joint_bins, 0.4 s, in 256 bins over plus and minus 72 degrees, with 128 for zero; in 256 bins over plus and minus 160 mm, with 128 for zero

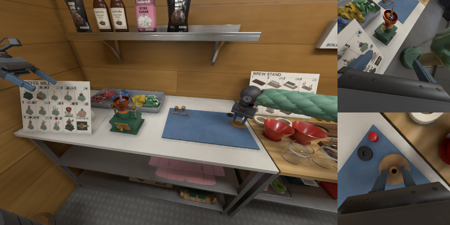R joints 98 54 -103 110 -102 82 -92, 776 -290 35, 22 -13 -97, -50 -87 0, 40. L joints 91 105 -67 108 138 -93 -47, 471 635 311, 19 -67 -72, -89 -42 16, 110. Torso joints 480. Camera 144 22 486, 80 18 -58, 22 -98 0

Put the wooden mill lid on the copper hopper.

127 128 128 128 128 128 128 93 128 128 128 128 128 128 128 255 128
